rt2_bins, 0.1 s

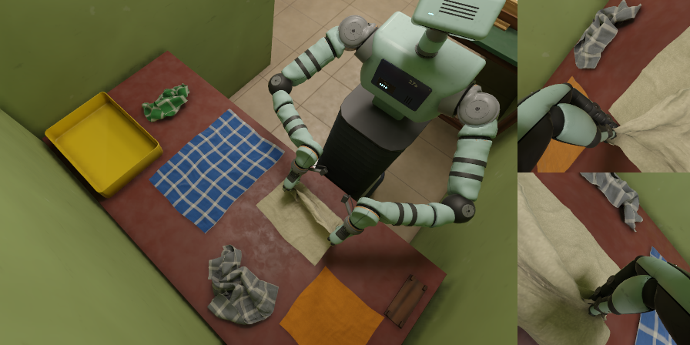R 519 -76 66, -13 1 -99, 99 -7 -13, 0, tips 11 33 106, 18 40 105, 3 42 106. L 576 163 108, -13 1 -99, -99 7 13, 0, tips 12 -38 104, 18 -40 105, 3 -37 105. Base. Camera 927 111 1178, -30 -27 -91, -68 73 1

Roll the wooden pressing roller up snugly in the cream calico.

0 132 128 127 129 131 128 255 128 128 128 128 128 128 128 128 128 133 128 124 128 131 128 255 128 128 128 128 128 128 128 128 128 128 128 128
